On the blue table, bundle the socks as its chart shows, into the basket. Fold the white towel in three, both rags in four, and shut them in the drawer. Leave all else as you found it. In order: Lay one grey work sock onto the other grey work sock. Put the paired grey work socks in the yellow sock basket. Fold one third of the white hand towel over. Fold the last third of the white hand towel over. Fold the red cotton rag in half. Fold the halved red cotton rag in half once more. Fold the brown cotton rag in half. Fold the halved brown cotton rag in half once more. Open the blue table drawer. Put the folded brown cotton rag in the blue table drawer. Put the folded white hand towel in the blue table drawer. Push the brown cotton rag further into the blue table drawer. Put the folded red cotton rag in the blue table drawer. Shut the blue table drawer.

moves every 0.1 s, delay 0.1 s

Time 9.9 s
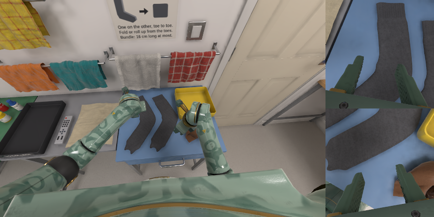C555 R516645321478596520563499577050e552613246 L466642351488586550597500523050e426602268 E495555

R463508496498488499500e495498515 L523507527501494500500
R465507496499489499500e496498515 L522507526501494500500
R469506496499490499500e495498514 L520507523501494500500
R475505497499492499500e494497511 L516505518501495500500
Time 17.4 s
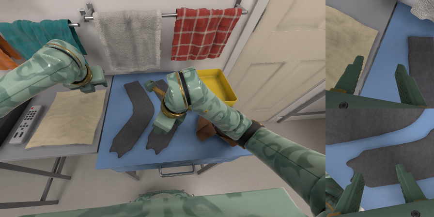C555 R498599303477596513544498590050e567590291 L435588340486585551596500527050e384559274 E495555

R501499516511492499500
R501498520514490498500
R501497523516489497500
R501495526518487496500e507497501
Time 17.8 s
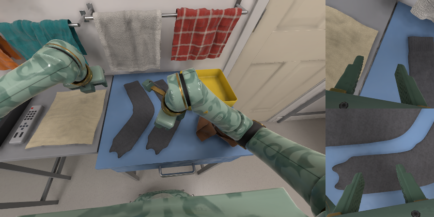C555 R498599310477594525534484593050e568590290 L435588340486585551596500527050e384559274 E495555

R501492529521486495500e509497501
R501489531524484494500e509498500
R500486532526482492500
R499483533528481490500
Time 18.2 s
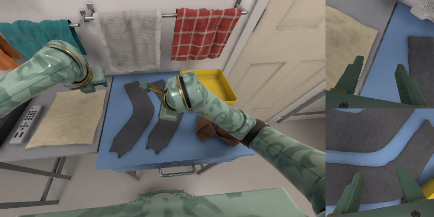C555 R499596322476585546512455589050e571590291 L435588340486585551596500527050e384559274 E495555

R498479533530481488500
R497475531531480487500
R495470528534479485500
R493466524536478482500e512499498
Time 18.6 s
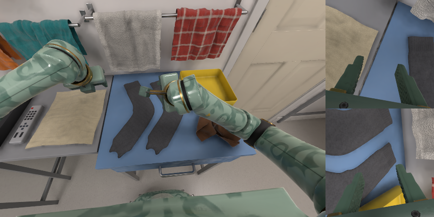C555 R497586337470561573475421556050e576589290 L435588340486585551596500527050e384559274 E495555

R490463519538478480500e511499498
R488461514540479478500e512499497
R485460506542479477500e512498497
R483460498544480475500e513498497
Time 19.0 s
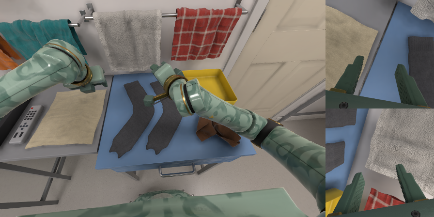C555 R494573344460532586444417505050e580588290 L435588340486585551596500527050e384559274 E495555

R481461490545481474500e513498496
R480463483547482475500e514497496
R480464475548483476500e514497496
R481467468549484478500e513497497
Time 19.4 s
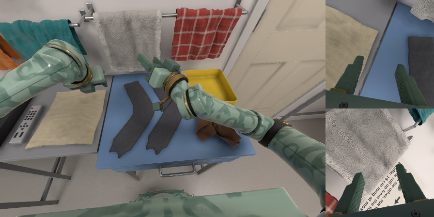C555 R486557341440495580428460444050e585587289 L435588340486585551596500527050e384559274 E495555

R482469463549485482500e512496498
R483472459549485485500e511495500
R485475454547484487500e508493501
R486481450544482489500e506493503
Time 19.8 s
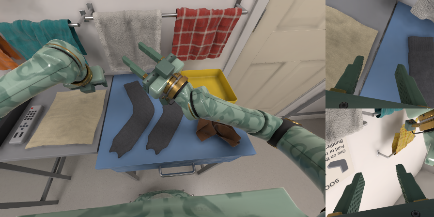C555 R478544327420468551441528425050e590584289 L435588340486585551596500527050e384559274 E495555

R487489447541480489500
R487499444539479487500
R489509443536477486500e497490510
R492520444533476484500e495491510
